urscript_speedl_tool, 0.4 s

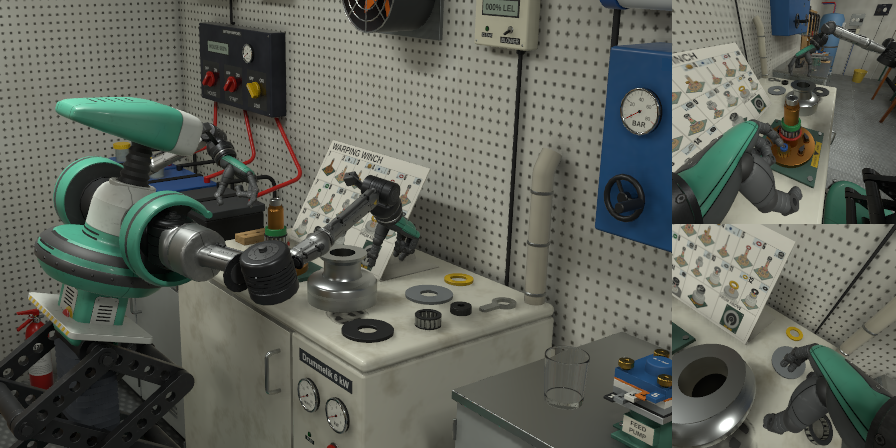R 115 661 1940, -22 96 19, 71 3 70, 74, tips 15 3 125, 24 91 126, 6 91 125, -10 40 66, -22 39 60. L -255 629 2272, -14 80 -58, -96 3 26, 44, tips 15 -7 120, 15 -87 121, 7 -43 74, -10 -40 66, -21 -39 60. Base. Camera 1595, 0 29 96, 100 0 0

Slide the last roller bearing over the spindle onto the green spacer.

speedl(in_tool([-0.253, 0.003, 0.050, -0.04, -0.05, -0.04]), a=5) # right
rq_move(60) # right
set_thumb([0.000, 0.000, 0.000]) # right
set_index([0.000, 0.000, 0.000]) # right
set_middle([0.000, 0.000, 0.000]) # right
set_ring([0.000, 0.000, 0.000]) # right
set_little([0.000, 0.000, 0.000]) # right
speedl(in_tool([0.000, 0.000, 0.000, 0.00, 0.00, 0.00]), a=5) # left
rq_move(140) # left
set_thumb([0.000, 0.000, 0.000]) # left
set_index([0.000, 0.000, 0.000]) # left
set_middle([0.000, 0.000, 0.000]) # left
set_ring([0.000, 0.000, 0.000]) # left
set_little([0.000, 0.000, 0.000]) # left
set_base([0.000, 0.000, 0.000])
